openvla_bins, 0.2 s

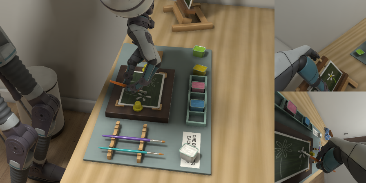R -20 -19 1108, -50 85 16, 63 48 -61, 3, tips 22 44 153, 33 68 155, 9 68 154. L 237 -469 1474, 1 78 63, -96 -18 23, 119, tips 21 13 152, 30 -130 154, 6 -130 154. Camera 781, -1 -78 -63

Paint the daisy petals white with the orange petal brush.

126 132 130 128 128 128 0 128 128 128 128 128 128 128 128 128 128 128 128 128 128 128 255 128 128 128 128 128 128 128 128 128
